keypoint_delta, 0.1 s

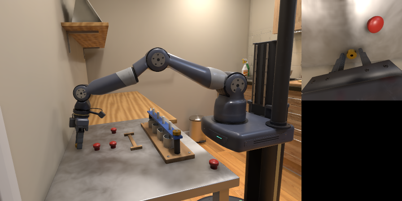R -329 326 744, -18 98 -10, 46 0 -89, 44. Base. Camera 342, -1 20 98, 100 6 0

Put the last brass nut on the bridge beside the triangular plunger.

R499500501519500464482500535 B500500500
